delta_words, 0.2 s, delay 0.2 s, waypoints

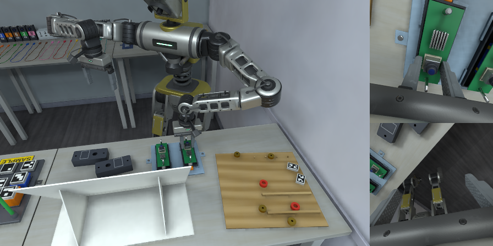R -339 473 834, 0 100 0, -90 0 43, 110. L -6 722 736, 0 100 0, -99 0 -15, 32. Base. Camera 772, -2 63 77, 100 2 0

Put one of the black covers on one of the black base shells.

R left 35 down 65 away 45 tipaway 0 L up 4 tipaway 0 close 1 B500500500
